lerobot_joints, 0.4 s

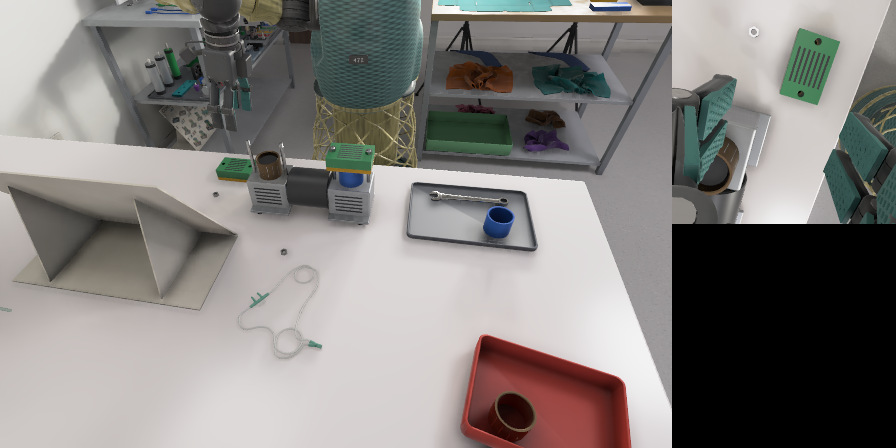R joints 123 48 70 109 109 95 -29, 682 -231 196, -1 -13 -99, -100 8 0, 76. Torso joints 434. Base. Camera 1402 114 603, -69 -13 -71, -13 99 -5
{"j1.pos": 122.9, "j2.pos": 47.8, "j3.pos": 70.1, "j4.pos": 108.5, "j5.pos": 108.5, "j6.pos": 94.8, "j7.pos": -29.0, "grip.pos": 68, "t1.pos": 433.6, "forward.pos": 0.0, "left.pos": 0.0, "turn_left.pos": 0.0}

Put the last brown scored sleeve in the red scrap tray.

{"j1.pos": 120.5, "j2.pos": 33.8, "j3.pos": 69.5, "j4.pos": 97.9, "j5.pos": 107.3, "j6.pos": 98.0, "j7.pos": -27.6, "grip.pos": 68, "t1.pos": 432.9, "forward.pos": -0.2, "left.pos": 0.1, "turn_left.pos": 0.0}
